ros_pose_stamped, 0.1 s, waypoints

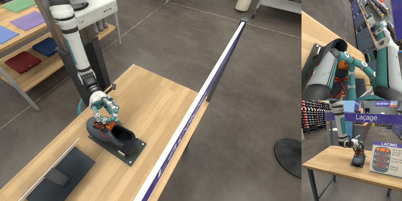R 649 -308 202, 92 -27 -27, -29 -96 -3, 1, tips 0 -8 134, 90 -30 145, 7 6 134, -6 7 135, -98 -33 141. Base. Camera 1028 -482 849, -39 46 -80, 76 65 0
pose: {position: {x: 0.6494, y: -0.3078, z: 0.2022}, orientation: {x: 0.788, y: -0.126, z: 0.598, w: 0.077}}
gripper: {position: 0.0011}
thumb: {thumb_x: 0.0000, thumb_y: -0.0079, thumb_z: 0.1345}
index: {index_x: 0.0902, index_y: -0.0296, index_z: 0.1451}
middle: {middle_x: 0.0065, middle_y: 0.0057, middle_z: 0.1340}
ring: {ring_x: -0.0057, ring_y: 0.0072, ring_z: 0.1351}
little: {little_x: -0.0983, little_y: -0.0328, little_z: 0.1410}
base: {forward: 0.0000, left: 0.0000, turn_left: 0.000}

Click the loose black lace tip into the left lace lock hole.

pose: {position: {x: 0.6445, y: -0.3057, z: 0.1991}, orientation: {x: 0.790, y: -0.126, z: 0.596, w: 0.076}}
gripper: {position: 0.0000}
thumb: {thumb_x: 0.0000, thumb_y: 0.0011, thumb_z: 0.1268}
index: {index_x: 0.0899, index_y: -0.0296, index_z: 0.1452}
middle: {middle_x: 0.0000, middle_y: 0.0003, middle_z: 0.1280}
ring: {ring_x: 0.0008, ring_y: -0.0010, ring_z: 0.1265}
little: {little_x: -0.1001, little_y: -0.0327, little_z: 0.1405}
base: {forward: -0.0001, left: 0.0001, turn_left: 0.001}
